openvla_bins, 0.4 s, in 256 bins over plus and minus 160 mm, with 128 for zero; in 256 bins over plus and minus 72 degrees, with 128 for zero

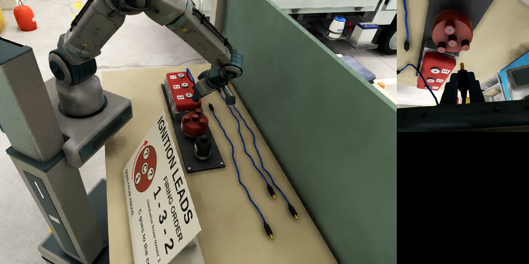R -4 -127 1037, -45 33 83, -70 45 -55, 16. Base. Camera 839, 7 -73 -68

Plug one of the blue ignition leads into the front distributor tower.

110 151 161 139 115 131 0 128 128 128
